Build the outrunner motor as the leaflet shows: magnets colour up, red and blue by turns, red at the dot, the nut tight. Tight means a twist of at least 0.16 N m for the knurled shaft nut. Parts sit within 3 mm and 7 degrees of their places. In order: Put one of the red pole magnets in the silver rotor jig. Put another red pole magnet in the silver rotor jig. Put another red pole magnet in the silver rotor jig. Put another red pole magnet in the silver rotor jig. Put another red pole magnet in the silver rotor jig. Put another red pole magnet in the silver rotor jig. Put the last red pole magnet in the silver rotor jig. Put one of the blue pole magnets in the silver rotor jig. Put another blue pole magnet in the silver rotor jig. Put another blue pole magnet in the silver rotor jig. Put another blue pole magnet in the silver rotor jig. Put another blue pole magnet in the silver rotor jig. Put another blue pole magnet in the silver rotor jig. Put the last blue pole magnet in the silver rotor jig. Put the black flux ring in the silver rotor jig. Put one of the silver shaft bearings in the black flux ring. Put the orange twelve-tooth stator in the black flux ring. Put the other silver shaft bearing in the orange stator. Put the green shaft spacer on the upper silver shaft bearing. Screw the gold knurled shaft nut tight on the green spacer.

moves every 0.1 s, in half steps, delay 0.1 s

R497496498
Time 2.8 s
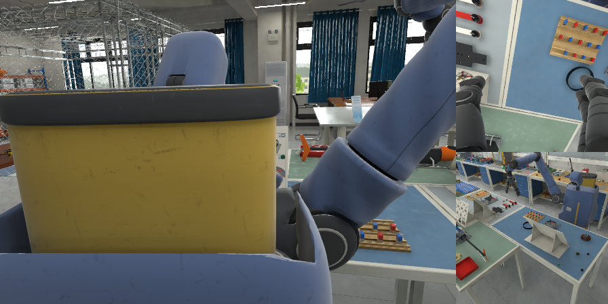C513 R641530473500600500400500505152t500408677i515590678m485590678e612452365

B500502500
B501509500
B501517500
B502526500
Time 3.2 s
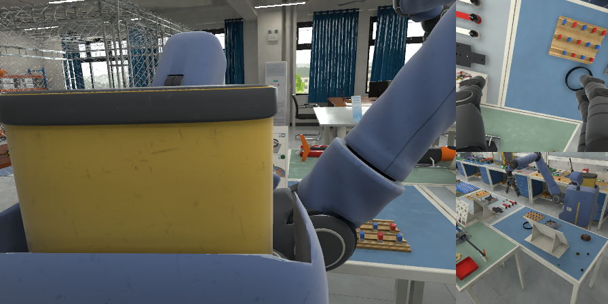C513 R640531473500600500400500505152t500408677i515590678m485590678e610452365

B502534500
B503542500
B503548500
R498498499 B504555500
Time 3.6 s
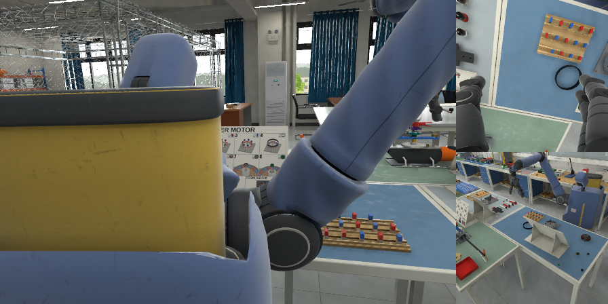C513 R626530475500600500400500505152t500408677i515590678m485590678e596451367

B504560500
B504565500
B504568500
B505570500
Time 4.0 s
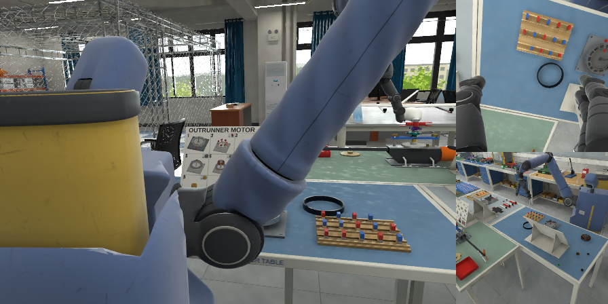C513 R597530479500600500400500505152t500408677i515590678m485590678e571452370

B505571500
B505572500
B505571501
B504568501
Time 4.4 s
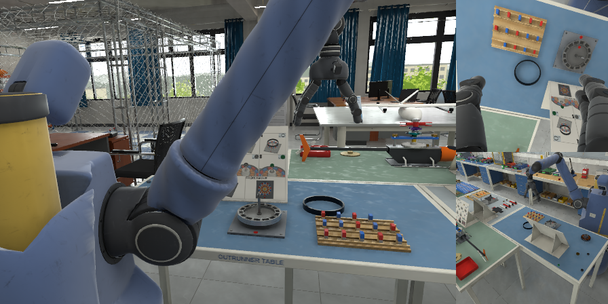C513 R567530483500600500400500505152t500408677i515590678m485590678e541452374

B504564500
B504560500
B504554500
B503548500
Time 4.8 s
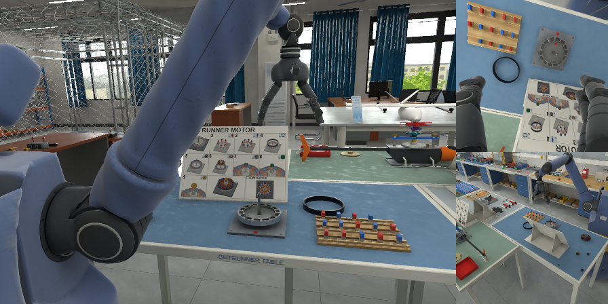C513 R540530486500600500400500505152t500408677i515590678m485590678e514452378

B503541500
B502533500
B502525500
B501517500
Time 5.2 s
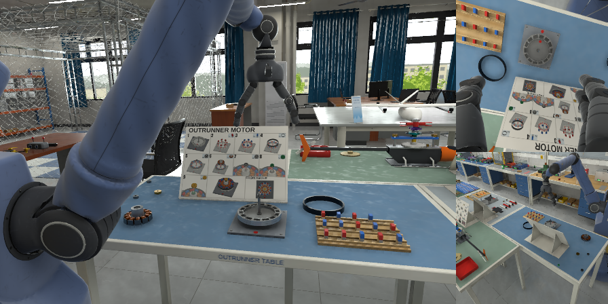C513 R524530488500600500400500505152t500408677i515590678m485590678e496452380

B500508500
hold
hold
hold
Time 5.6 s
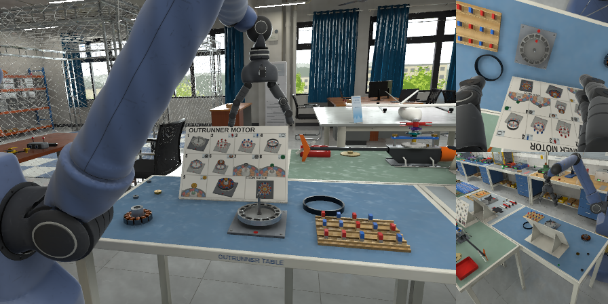C513 R521531488500600500400500505152t500408677i515590678m485590678e491452381

hold
hold
hold
hold
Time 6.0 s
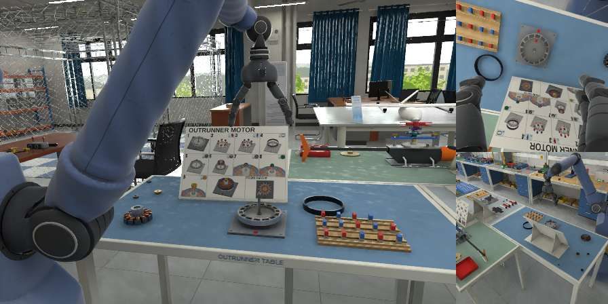C513 R521530488500600500400500505152t500408677i515590678m485590678e491452381

hold
hold
hold
R497498498e513498499
Re518496499
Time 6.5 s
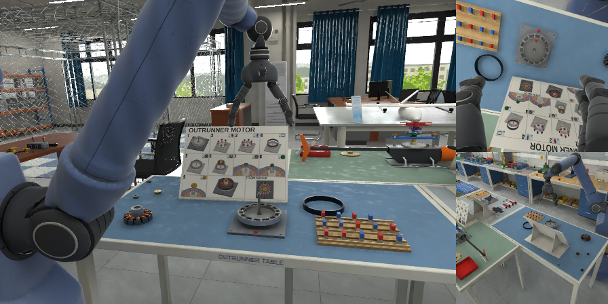C513 R521530488500600500400500505152t500408677i515590678m485590678e491452381

Re521494498
Re520496500
Re521494498
Re521492498
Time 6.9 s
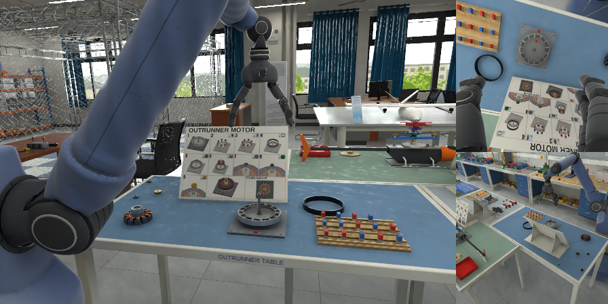C513 R521531488500600500400500505152t500408677i515590678m485590678e494450380

Re524490498
Re527490497
Re528488499
R497498498e530488497
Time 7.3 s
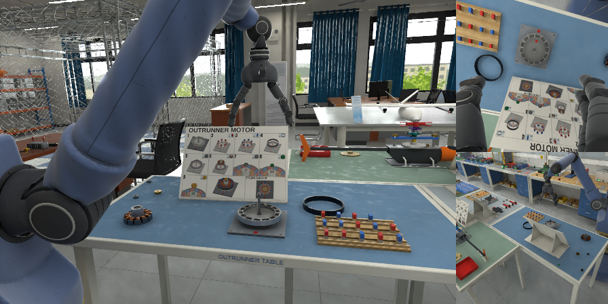C513 R521531488500600500400500505152t500408677i515590678m485590678e498447379

Re530486497
Re530486497
Re530486500
Re530486500
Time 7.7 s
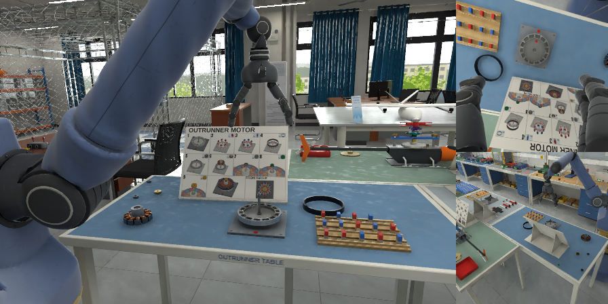C513 R521531488500600500400500505152t500408677i515590678m485590678e503443378

Re528484499
Re530484500
Re530484500
R497498498e529484501
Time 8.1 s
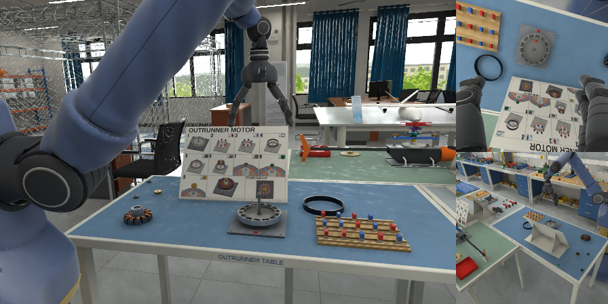C513 R521531488500600500400500505152t500408677i515590678m485590678e508439378

Re529486501
Re528486503
Re526486502
Re525484503
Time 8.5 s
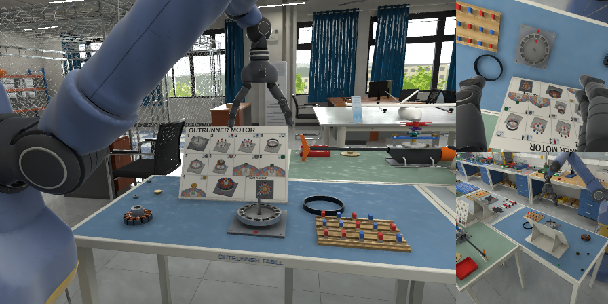C513 R521531488500600500400500505152t500408677i515590678m485590678e513435378

Re525484503
Re525484503
Re525486503
Re524486505
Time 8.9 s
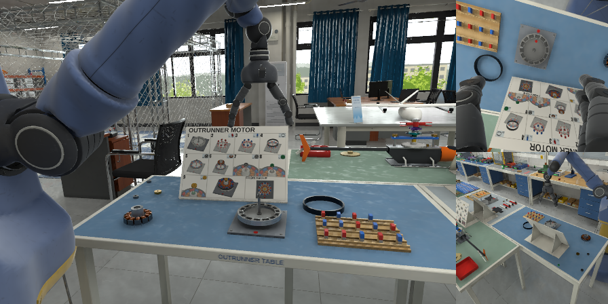C513 R521531488500600500400500505152t500408677i515590678m485590678e518430378

R497496498e524486505
Re522484504
Re521484505
Re521486505
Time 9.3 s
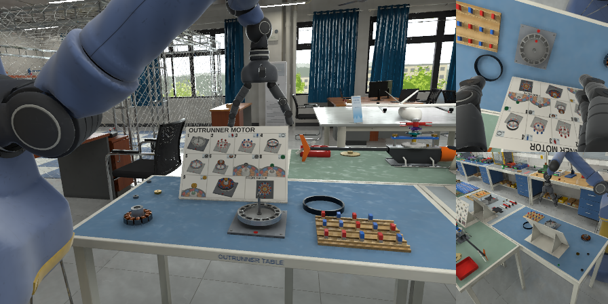C513 R521531488500600500400500506152t500408677i515590678m485590678e522426379

R497496498e521486505
Re521486505
Re516490505
Re514492505
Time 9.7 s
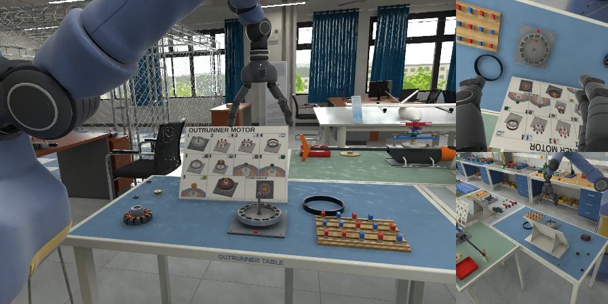C513 R521531488500600500400500506152t500408677i515590678m485590678e525422380

Re512494504
Re510496503
Re509498502
R497494498
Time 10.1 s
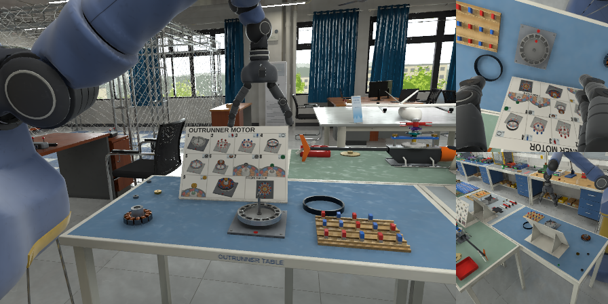C513 R521531488500600500400500505152t500408677i515590678m485590678e527419381

Re508500503
hold
hold
hold
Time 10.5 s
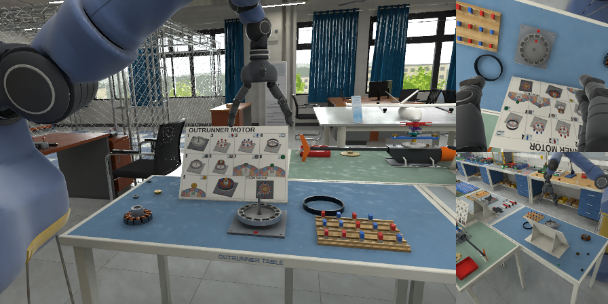C513 R521531488500600500400500505152t500408677i515590678m485590678e528418381

hold
R502496497t500503500i500497500m500497500e496492499
R510496493500504500500t500512500i500489500m500489500e487480498
R527496483502508501500i500488500m500488500e481476489
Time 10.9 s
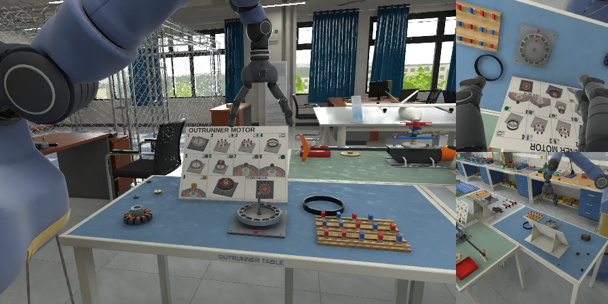C513 R522531488500600500400500506152t500410677i515588678m485588678e528417381

R545496476500512503500t500510499i500489499m500489499e489490477
R560494469500516503500t500507499i500490499m500490499e500506473
R567496470500518503500t500507500i500489500m500489500e506514472
R568498468500518503500t500506500i500488500m500488500e506514475
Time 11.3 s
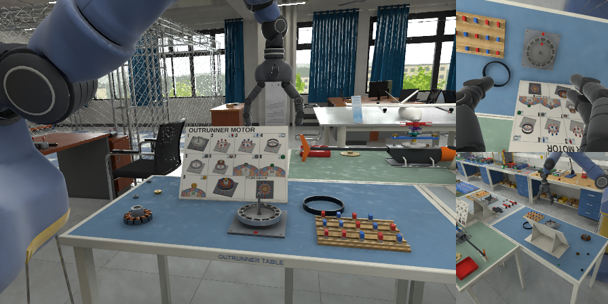C513 R530530484498600500401498514128t500423677i515574678m485574678e525414377

R568498468500518503500t500507500i500488500m500488500e504512478
R568496468500518503500t500507500i500488500m500488500
R568496468499518502500t500508500i500488500m500488500
R568506468499518502500t500508500i500488500m500488500
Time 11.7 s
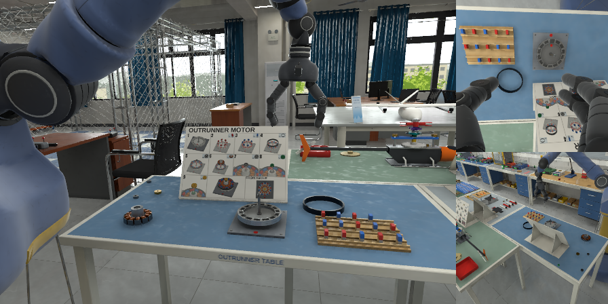C513 R548530477494600501404494529103t500433677i515558678m485558678e525417371

R568520468499518502500t500509500i500488500m500488500
R566544467499518502500t500509500i500488500m500488500
R566562467499518502500t500510500i500488500m500488500
R568572468499518502500t500510500i500488500m500488500
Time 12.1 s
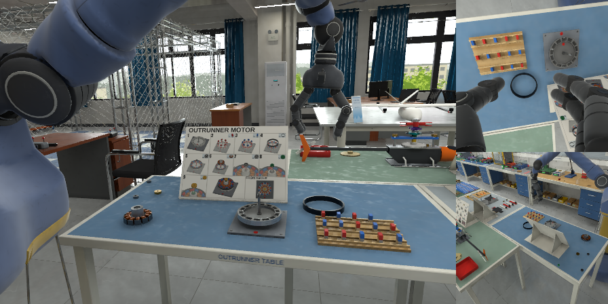C513 R563538470492600502409492542078t500443677i515543678m485543678e528421369

R568576468500518500500t500511500i500488500m500488500
R568576468500518500500t500512500i500488500m500488500
R566576467499518502500t500512500i500488500m500488500
R568576465499518502500t500512500i500488500m500488500
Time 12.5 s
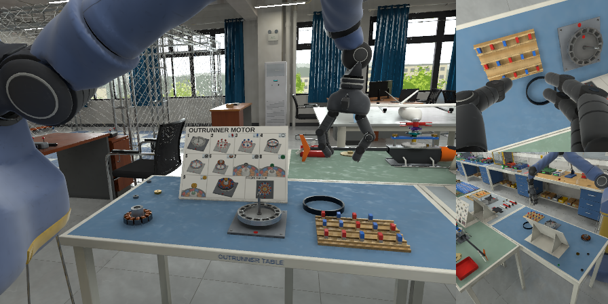C513 R578555464489599502416490553050t500457677i515529678m485529678e534431369

R569576467499518502500t500512500i500495500m500495500
R568576468499518502500t500512500i500495500m500495500
R568576468499518502500t500512500i500496500m500496500
R568576468499518502500t500502500i500499500m500499500
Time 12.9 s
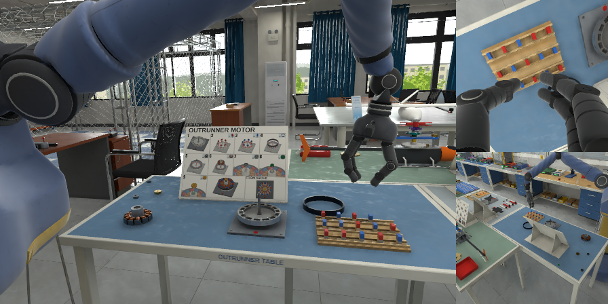C513 R593572457486599503424488564026t500472677i515520678m485520678e540441372

R566576467497518500500t500505498i500494498m500494498
R561572471497516500500t500504500i500499500m500499500
R553564475500514500500
R536544482500510500500t500503501
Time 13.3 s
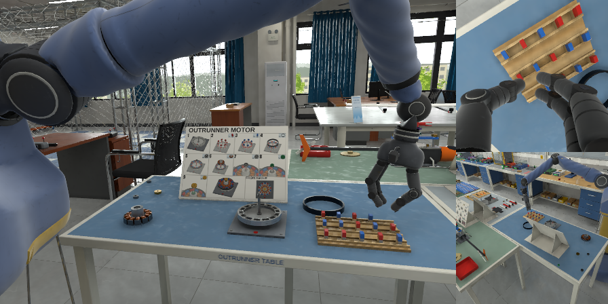C513 R608589451484599503433487573016t500478676i515517678m485517678e545454377

R517522490500506497500t500504499i500497499m500497499
Rt500502500i500501500m500501500
R498498499i500501500m500501500
hold
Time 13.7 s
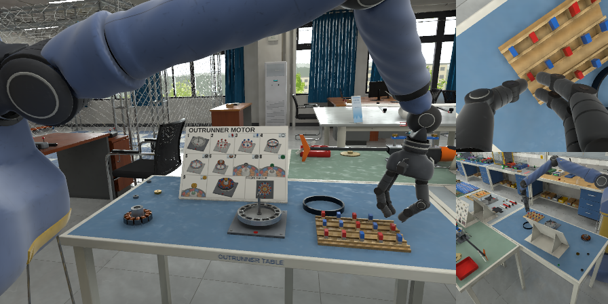C513 R612594449485599504436487576013t500481676i515517678m485517678e547459379

hold
hold
hold
R494494498
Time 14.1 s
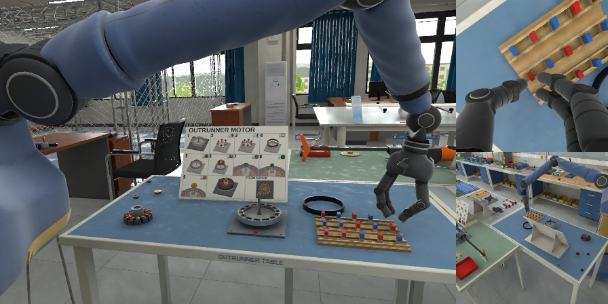C513 R612594449485599504436487576014t500481677i515518678m485518678e547459379

R492492497
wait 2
R498496499
hold
R498500499
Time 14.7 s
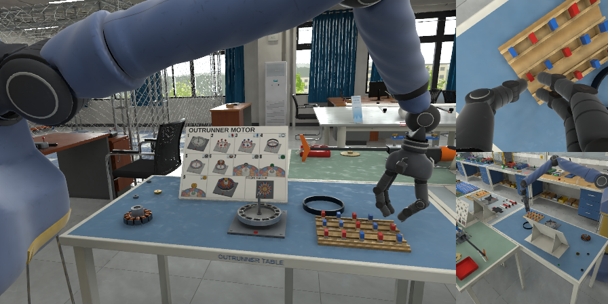C513 R611593449485599504436487576014t500481677i515518678m485518678e547458378

R497514500
R499524502
R500526500
R498520499500500500500
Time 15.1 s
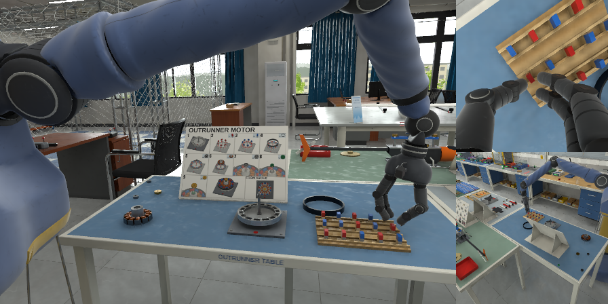C513 R612597449485599504436487576014t500481677i515518678m485518678e547460379

R497514498
R497512498t500505500i500496500m500496500
R498508499
R498504499t500505500i500496500m500496500
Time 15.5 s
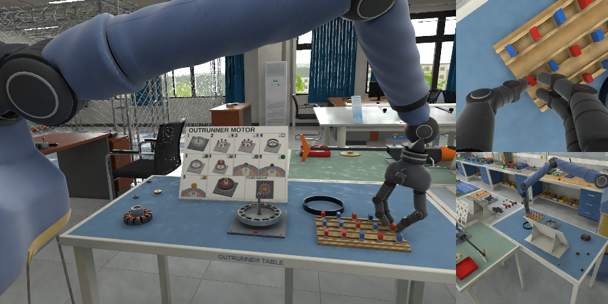C513 R611601449484599504436487576010t500483677i515516678m485516678e548463380

Rt500505500i500495500m500495500
Rt500505500
Rt500499500i500501500m500495500
Rt500499499i500501499m500495500
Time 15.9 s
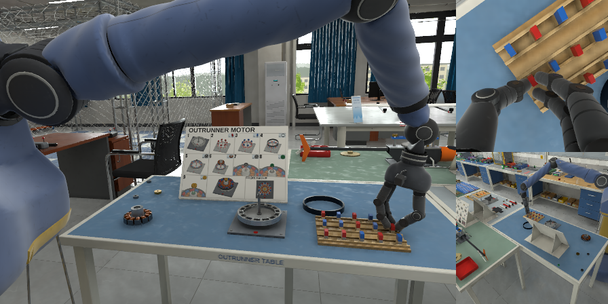C513 R612602449485599504436487576002t500488677i515514679m485511678e548463380

Rt500504498i500496498m500499499
Rt500509497i500493498m500498498
Rt500512496i500491497m500496497
Ri500490497
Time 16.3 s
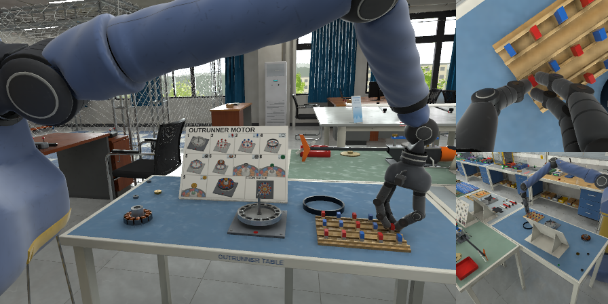C513 R612602449485599504436487576000t500489676i515514678m485508677e548463380

hold
Rt500508497i500489496
hold
R497494498
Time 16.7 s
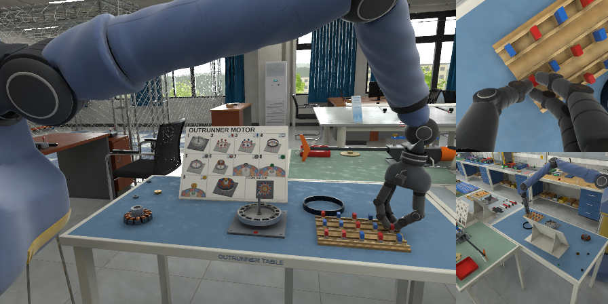C513 R612602449485599504436487576000t500491676i515514678m485505675e548463380

R497486498
R497472498500498500500
R491450498500496500500
R479438502500492500500
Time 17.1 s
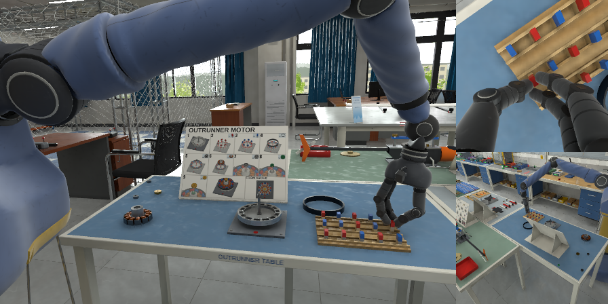C513 R611598449485599504435487575000t500491676i515514678m485505675e548462380

R450448508501478498500
R422470512502464497500
R401486514501454496500
R387494516500450497500
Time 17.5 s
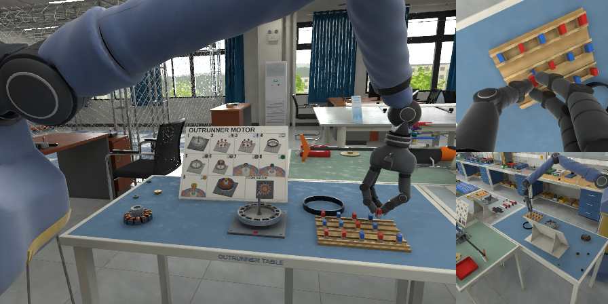C513 R602590451486599502425488565000t500491676i515514678m485505675e545452376

R381498517501448498500
R383496518500446500500
R381496517500446500500
R381496517500446500500
